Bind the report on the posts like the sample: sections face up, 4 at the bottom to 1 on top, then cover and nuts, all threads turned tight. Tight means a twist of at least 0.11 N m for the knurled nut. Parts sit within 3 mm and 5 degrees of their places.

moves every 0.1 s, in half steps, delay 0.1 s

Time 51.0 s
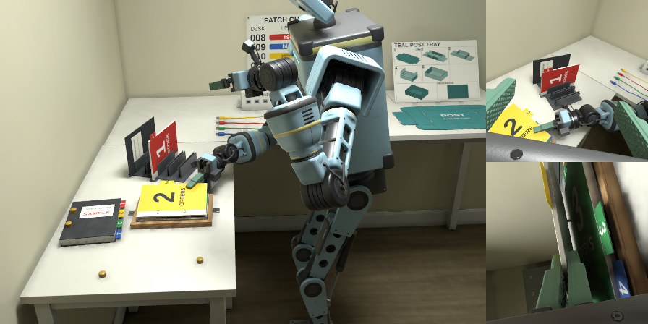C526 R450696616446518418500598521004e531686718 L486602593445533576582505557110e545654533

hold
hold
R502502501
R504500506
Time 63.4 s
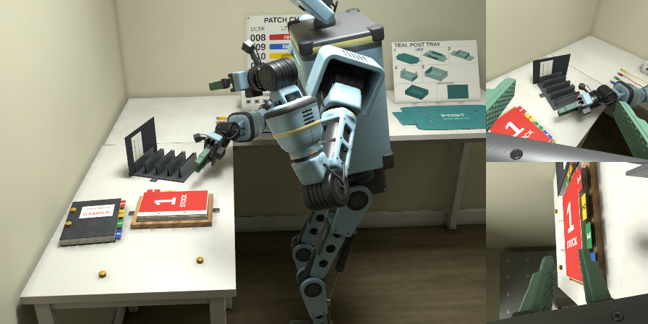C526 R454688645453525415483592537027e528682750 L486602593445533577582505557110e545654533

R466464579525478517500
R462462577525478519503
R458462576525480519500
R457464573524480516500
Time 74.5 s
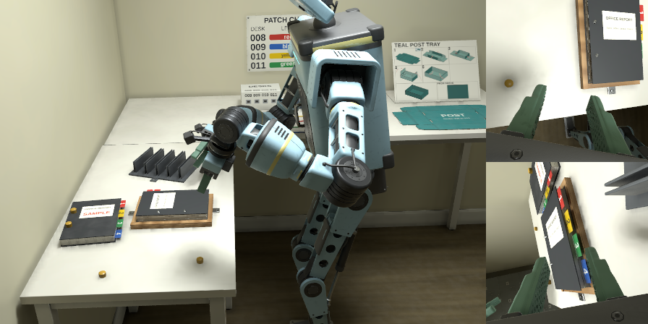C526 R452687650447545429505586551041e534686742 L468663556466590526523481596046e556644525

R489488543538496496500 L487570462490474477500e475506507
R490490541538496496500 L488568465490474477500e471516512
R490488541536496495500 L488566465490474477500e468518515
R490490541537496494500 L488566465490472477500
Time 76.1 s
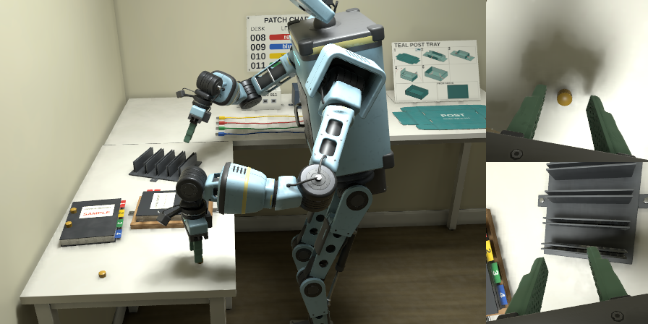C526 R445679675460590483504521598045e501660747 L462704537500600500470500596046e540653534

L502504501500500500493
L506510502500500500488
L507518503
L510522502498500499500
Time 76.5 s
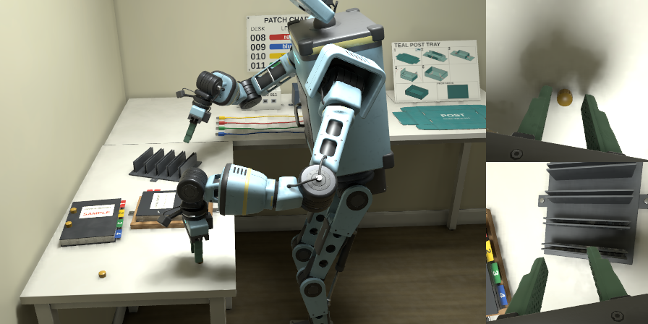C526 R445679675460590483504521598045e501660747 L462705537500600500470500596034e540653534

L510522502
L506516500
L502506501
hold
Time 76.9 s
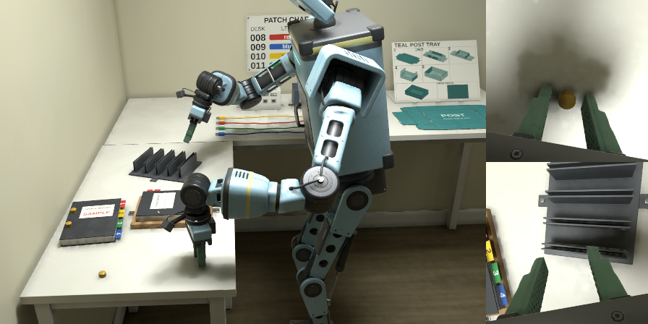C526 R445679675460590483504521598045e501660747 L464709538500600499470501596034e542654534

L500500500500500500466
hold
hold
hold
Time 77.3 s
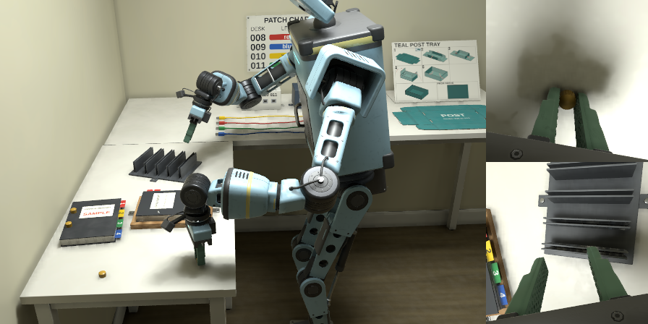C526 R445679675460590483504521598045e501660746 L464709538500600500470500596017e542654535

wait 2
L501492503502500501500
L500482504504498500500
L501466513508494501500
L503452525512490503500e506498496
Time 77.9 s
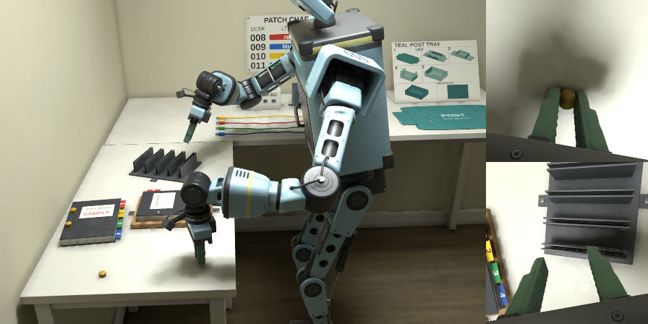C526 R445679675460590483504521598045e501660746 L464708538500600501470499595017e542654534

L501440539516484504500
L498436551520480504500
L495438560521474502500
L491446565519470501500e489502506
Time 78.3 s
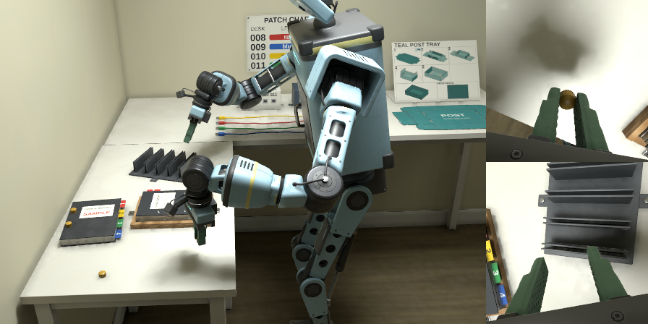C526 R445679675460590483504521598045e500660747 L464696546496599512460488591017e543653533

L486456572514468497500e480498507
L482466575510466496500e471494508
L477478577506466492500e462496513
L475486576501466492500e454496518
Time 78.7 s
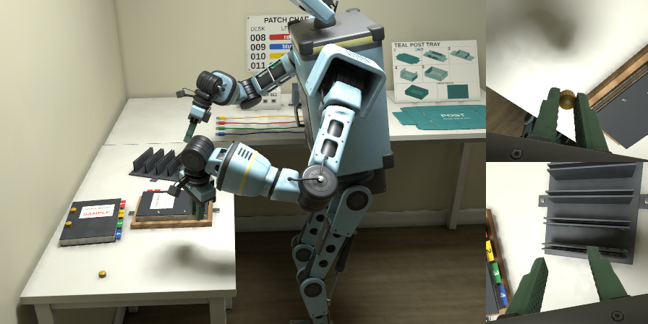C526 R445679675460590483504521598045e501660746 L461686561493598521439479577017e539653535

R500500500 L473498577496466490500e447500528
L472510575491468490500e443502535
L470522572487470490500e438502540
L473532567483474489500e440500542
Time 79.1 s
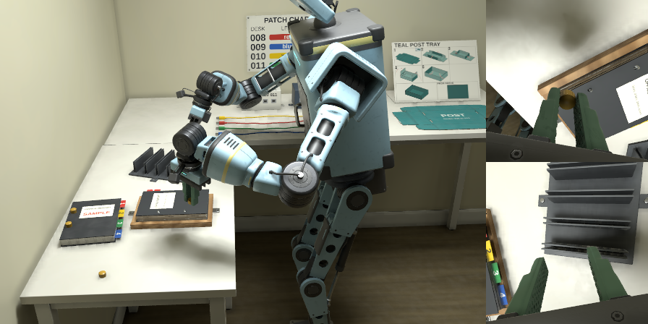C526 R445678675460590483504521598045e501660746 L455685577494599516421486560017e528653541

L476534553482482491500e447496539
L481530540485488494500e461500536
L490526524491492496500
L495518513494496498500
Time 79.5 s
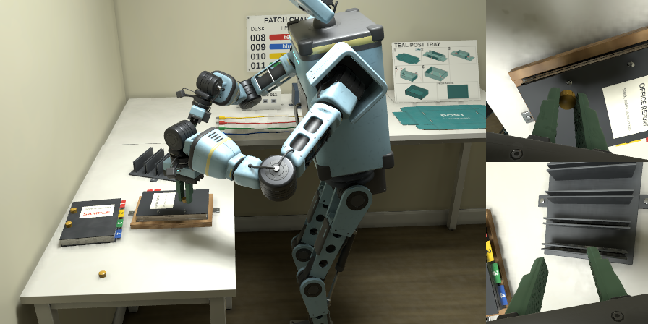C526 R445679675460590483504521598045e501660747 L450692589499600503413498548017e516653549

L497510503
L499504502
hold
hold
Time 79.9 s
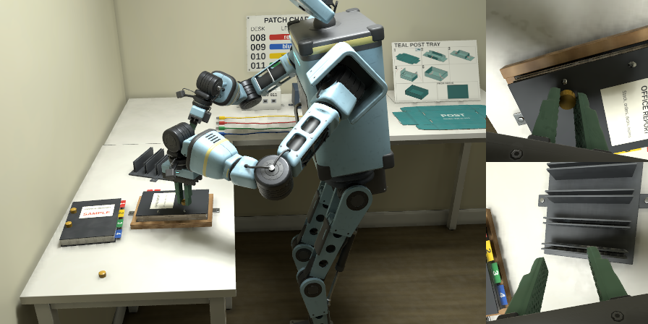C526 R445679675460590483504521598045e501660746 L449694591500600500412500547017e515654551

L500500496
L500502489497500501500
L499506487496500500500
L501510487
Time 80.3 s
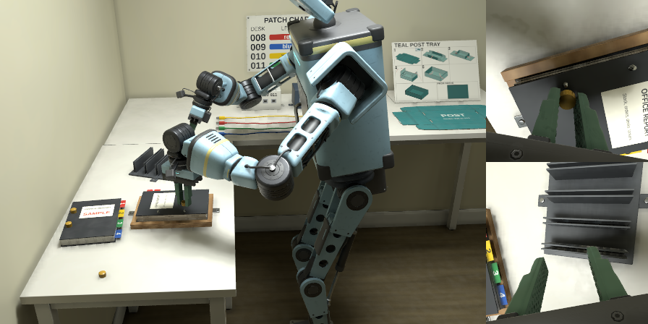C526 R445679675460590483504521598045e501660747 L449694589500600499412500547017e515654551

L499512491498500499500
L500514496
L500514500
L500512500
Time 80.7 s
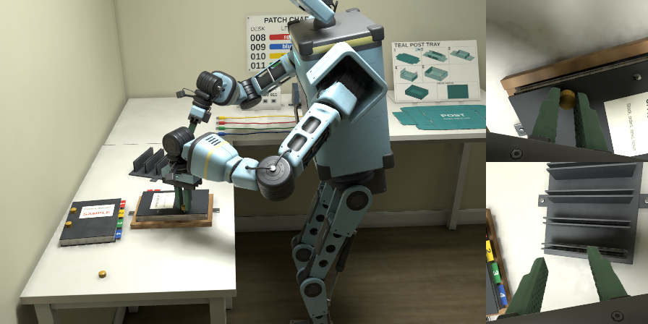C526 R445679675460590483504521598045e501660747 L449697588500600498412501547017e516654551

L500510500
L500508500500506500500
L500504500500544500500
L500502500500586500500
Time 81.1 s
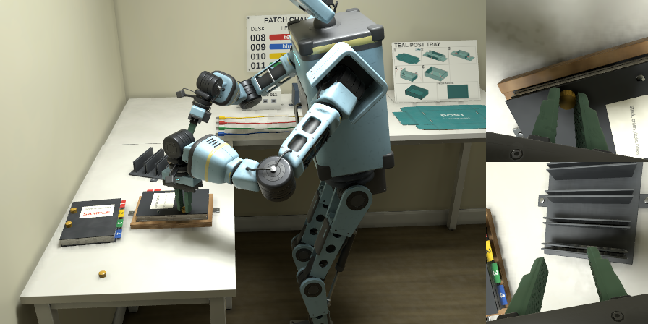C526 R445679675460590483504521598045e501660747 L449699588500600498414501551017e516655551

L500502500500608500500
L500502500500610500500
L502502501500612500500
L501502503500610500500
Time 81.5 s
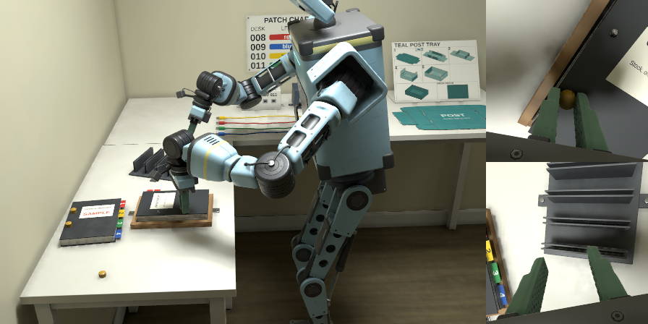C526 R445679675460590483504521598045e501660747 L449699588500600498475502597017e515650548

L501502503500610500500
L501502503500610500500
L501502503501612498500
L501502503501612498500
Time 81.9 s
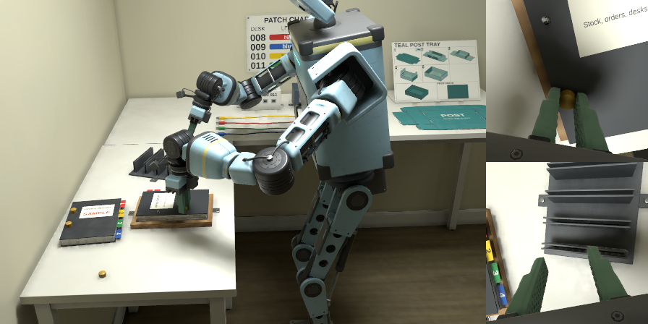C526 R445679675460590483504521598045e501660747 L449699588500600497554502584017e514646546

L501502503500610500500
L501502503500610500500
L501502503501612498500
L501502503501612498500
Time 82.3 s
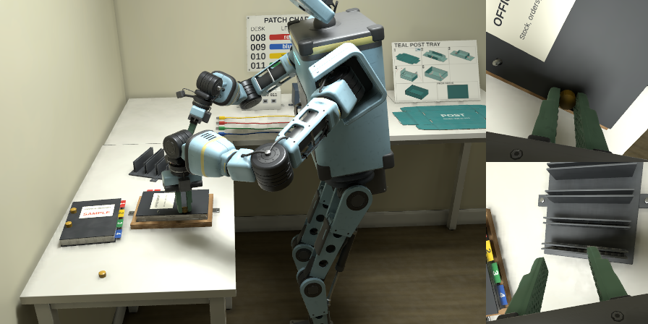C526 R445679675460590483504521598045e501660747 L449699588500600497598501518017e513643545

L501502503500610500500
L501502503500612500500
L503502503501612498500
L502500505501610498500
